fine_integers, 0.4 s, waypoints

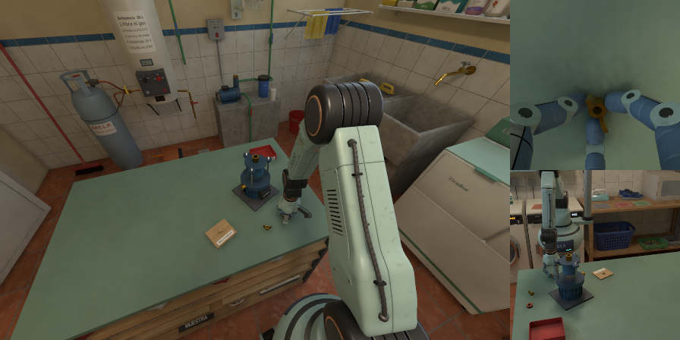R 405 -101 835, -1 0 -100, 11 99 0, 19, tips 0 -17 147, 16 10 146, -14 9 147. Base. Camera 44 182 1573, 66 -25 -71, -35 -94 0
40519,-10052,83541,-1712,-31306,42,1903,0,-1652,14674,1646,982,14641,-1445,866,14707,0,0,0

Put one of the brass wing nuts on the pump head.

40516,-10055,83527,-1712,-31302,44,0,0,-1213,14608,1226,774,14596,-937,535,14543,1,1,0
